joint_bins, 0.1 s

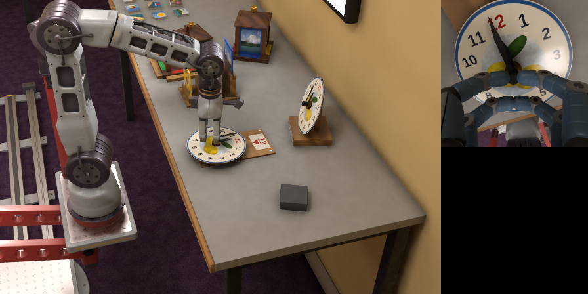R joints 15 -8 119 0 69 95, 640 -92 49, 0 0 -100, -34 -94 0, 8, tips 18 -13 130, 18 11 130, -18 4 130, -18 -7 130. Torso joints 94. Camera 249 -1426 1132, 23 74 -63, 96 -29 1

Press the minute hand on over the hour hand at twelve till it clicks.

128 129 128 128 128 128 0 128 128 128 128 128 128 128 128 128 128 128 128 128
